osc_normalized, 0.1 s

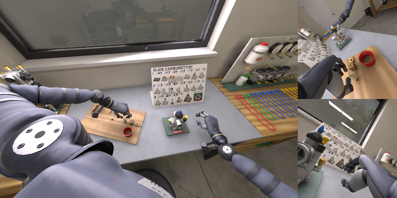R 566 -48 73, 50 51 -70, 63 34 70, 23, tips 15 28 124, 24 66 125, 6 66 126, -10 40 66, -21 39 60. L 324 362 58, 4 -8 -100, -50 86 -9, 8, tips 17 -30 107, 18 -64 108, 7 -43 74, -10 -40 66, -22 -40 59. Base. Head 32 48. Camera 117 42 632, 56 36 -74, 54 -84 0

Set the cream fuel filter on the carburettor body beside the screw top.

[0.000, 0.000, 0.000, 0.000, 0.000, 0.000, 0.52, 0.000, 0.000, 0.000, 0.000, 0.000, 0.000, 0.000, 0.000, 0.000, 0.000, 0.000, 0.000, 0.000, 0.000, 0.000, -0.002, -0.001, -0.029, 0.000, 0.000, 0.000, 0.83, 0.000, 0.000, 0.000, 0.000, 0.000, 0.000, 0.000, 0.000, 0.000, 0.000, 0.000, 0.000, 0.000, 0.000, 0.000, 0.000, 0.000, 0.000, 0.000, 0.000]
